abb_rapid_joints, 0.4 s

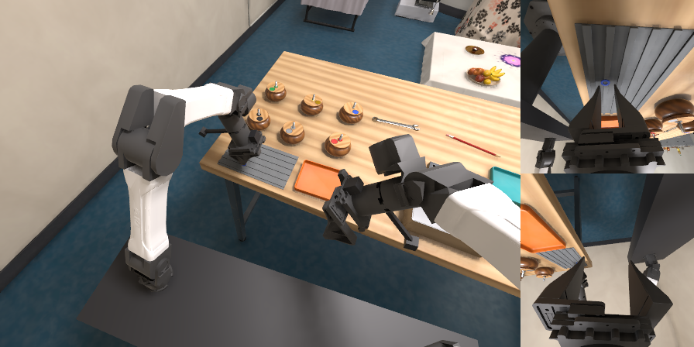R joints 33 -5 113 49 57 -34, 276 -71 981, -2 64 -77, -96 20 19, 75. L joints 8 30 89 57 69 -79, 458 223 876, 2 -37 -93, 100 3 1, 23. Camera 22 22 1495, 54 18 -83, 31 -95 0
T_ROB_R: MoveAbsJ [33.4,-5.3,112.8,48.9,56.9,-33.8], vmax, fine, tool0;
T_ROB_R: g_MoveTo 75.0;
T_ROB_L: MoveAbsJ [7.9,29.5,89.2,56.8,68.6,-79.4], vmax, fine, tool0;
T_ROB_L: g_MoveTo 23.1;

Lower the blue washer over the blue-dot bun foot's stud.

T_ROB_L: MoveAbsJ [7.9,30.9,89.1,56.8,68.5,-79.4], vmax, fine, tool0;
